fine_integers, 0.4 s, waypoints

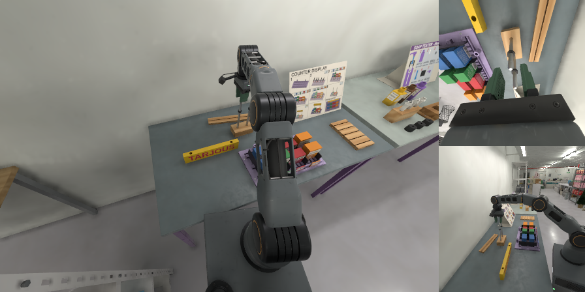R 650 -33 252, 0 0 -100, 97 23 0, 32. Base. Camera 14 157 709, 61 -8 -79, -13 -99 0
65038,-3321,25188,-19454,-24616,-41,3200,0,0,0

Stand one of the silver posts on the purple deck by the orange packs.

64749,-3137,23336,-19457,-24618,-43,3200,0,0,2
